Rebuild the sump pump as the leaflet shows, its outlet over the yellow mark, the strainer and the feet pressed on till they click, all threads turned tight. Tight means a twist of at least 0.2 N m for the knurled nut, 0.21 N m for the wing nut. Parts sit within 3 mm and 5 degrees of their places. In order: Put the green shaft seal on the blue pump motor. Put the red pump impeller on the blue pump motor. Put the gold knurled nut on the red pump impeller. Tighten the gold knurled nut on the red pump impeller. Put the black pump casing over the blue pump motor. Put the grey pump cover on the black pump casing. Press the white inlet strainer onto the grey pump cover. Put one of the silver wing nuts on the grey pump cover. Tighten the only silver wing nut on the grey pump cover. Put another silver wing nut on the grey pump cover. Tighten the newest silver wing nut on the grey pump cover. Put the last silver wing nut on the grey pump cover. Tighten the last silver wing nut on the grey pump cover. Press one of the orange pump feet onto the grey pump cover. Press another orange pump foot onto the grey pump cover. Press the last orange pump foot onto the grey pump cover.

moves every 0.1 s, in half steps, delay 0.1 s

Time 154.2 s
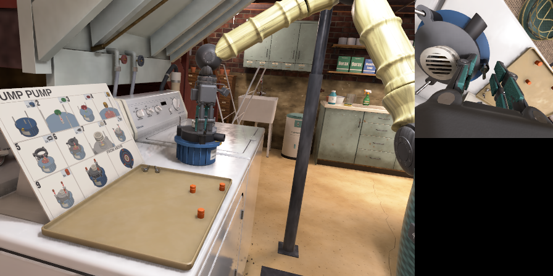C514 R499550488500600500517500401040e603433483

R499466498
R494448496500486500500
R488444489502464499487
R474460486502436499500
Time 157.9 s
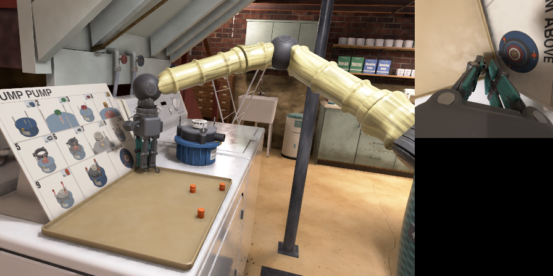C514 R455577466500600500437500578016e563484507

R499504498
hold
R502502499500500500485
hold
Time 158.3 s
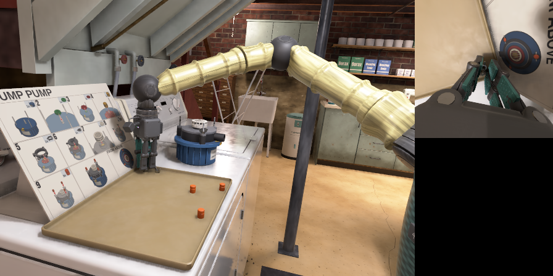C514 R455577466500600500437500578015e563485507

hold
R499500498
R499498498
R499484498
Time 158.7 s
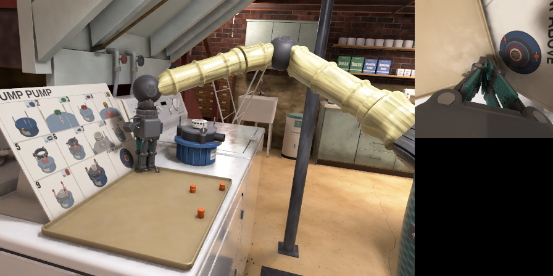C514 R455577466500600500437500578003e563485507

R499468498
R502460499
R502464499
R499480498
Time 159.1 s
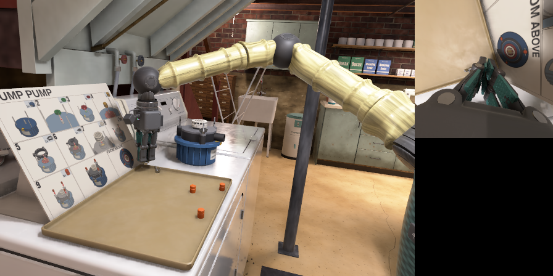C514 R455569466500600500437500578003e565482507

R499494498
hold
hold
R507478508
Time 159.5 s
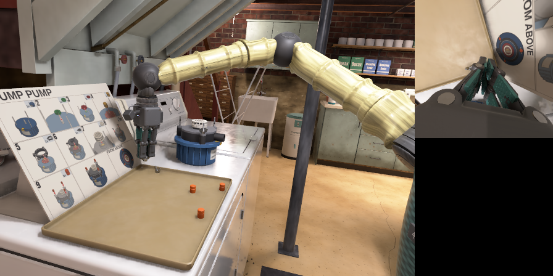C514 R455568466500600500437500578003e565482507

R513452519
R521428535
R527416548502498499500
R532412555
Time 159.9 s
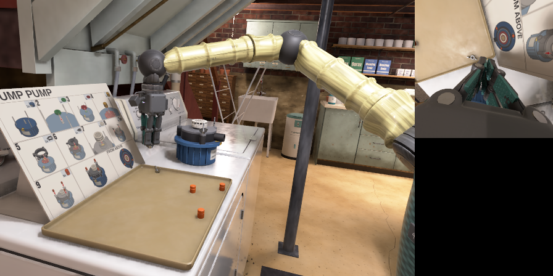C514 R459554474500600500437500577003e573478510

R533414558
R538424567
R544436578502498499500
R547454587500496500500
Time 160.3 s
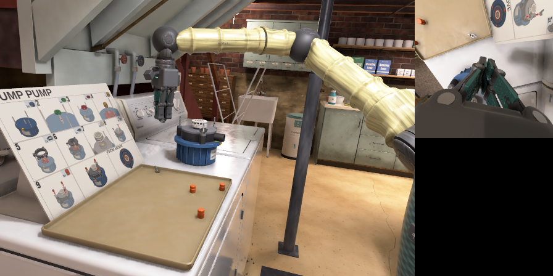C514 R467537489499600500436499577003e585477516

R549468593
R553480596501498497500
R551488592501496497500
R542502572
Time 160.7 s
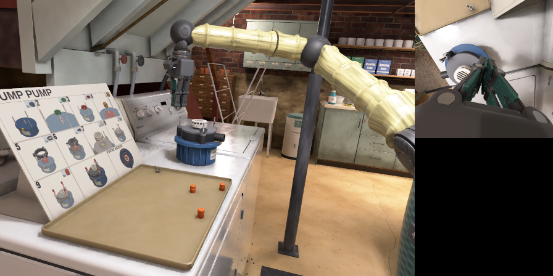C514 R477531507499600500435500576003e595481522

R528514550
R513522525
R505520507
R501514497
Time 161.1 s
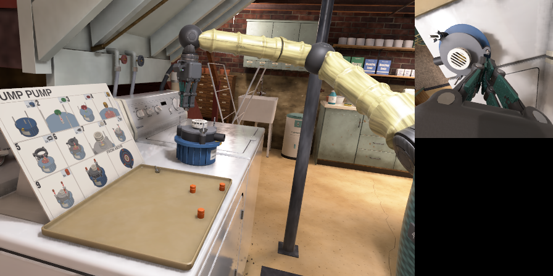C514 R482535517500600500434500575003e602486526

R499508498
hold
hold
R501502497
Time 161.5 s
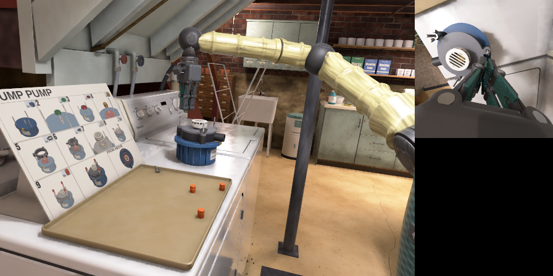C514 R482536517500600500434500575003e602486527

hold
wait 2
R490504491
R479506482
R474506480
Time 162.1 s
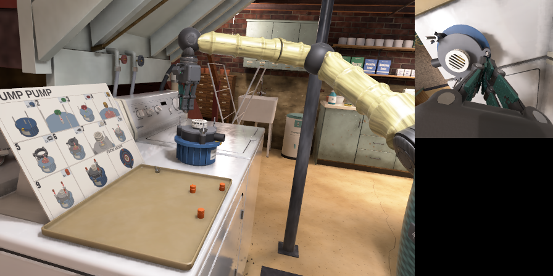C514 R480536515500600500434500575003e600485526

R479504482
R490506489
R499512496
R499512498
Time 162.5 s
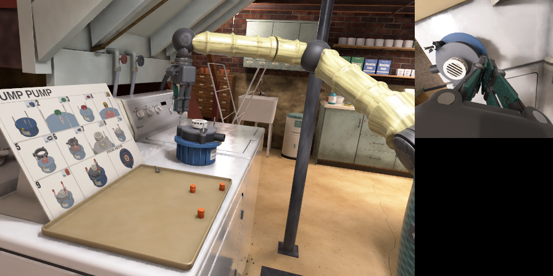C514 R477537513500600500434500575003e597484524

R499510498
R501510497
R501510497
hold
